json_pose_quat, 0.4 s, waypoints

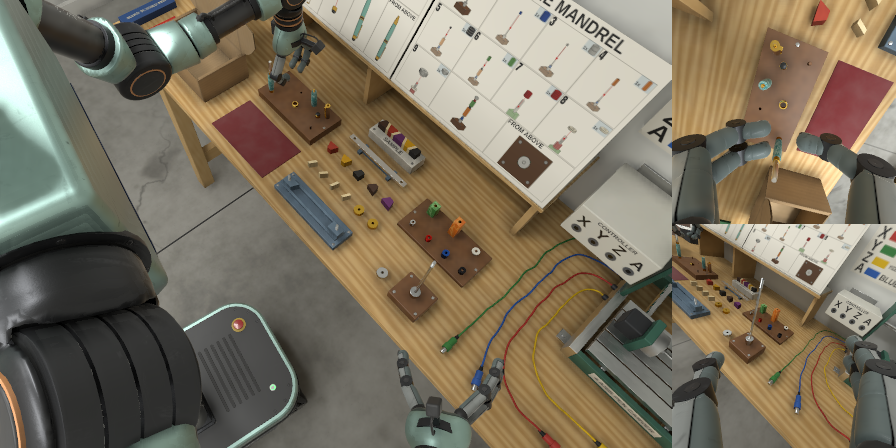R 408 -351 194, 75 55 -36, 66 -65 39, 126, tips 0 -75 146, 12 74 147, -12 74 147. L 531 358 128, 0 1 -100, -91 -42 0, 24, tips 0 21 130, 12 -20 131, -12 -20 130. Base. Camera 170 -336 927, 27 35 -90, 84 -54 4
{"right": {"position": [0.408, -0.351, 0.194], "rotation": [0.057, -0.713, -0.416, -0.561], "gripper": 0.126, "thumb": [0.000, -0.075, 0.146], "index": [0.012, 0.074, 0.147], "middle": [-0.012, 0.074, 0.147]}, "left": {"position": [0.531, 0.358, 0.128], "rotation": [0.003, -0.844, 0.536, 0.002], "gripper": 0.024, "thumb": [0.000, 0.021, 0.130], "index": [0.012, -0.020, 0.131], "middle": [-0.012, -0.020, 0.130]}, "base": [0.000, 0.000, 0.000]}

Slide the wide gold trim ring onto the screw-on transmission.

{"right": {"rotation": [0.057, -0.713, -0.416, -0.562]}, "left": {"position": [0.533, 0.354, 0.049], "rotation": [-0.001, -0.859, 0.511, -0.002], "index": [0.012, -0.021, 0.131], "middle": [-0.012, -0.020, 0.131]}}
